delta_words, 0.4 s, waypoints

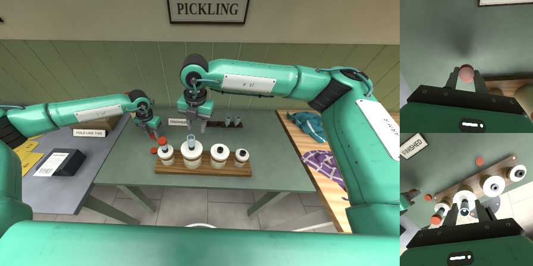R -12 361 351, 0 100 1, 95 0 -32, 42. L -238 518 449, 1 100 0, 97 -1 -26, 36. Base. Camera 589, 0 74 67, 100 0 0

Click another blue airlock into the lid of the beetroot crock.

R right 89 down 60 away 112 cw 13 open 4 L right 116 up 15 near 46 tipaway 0 close 6 B500500500
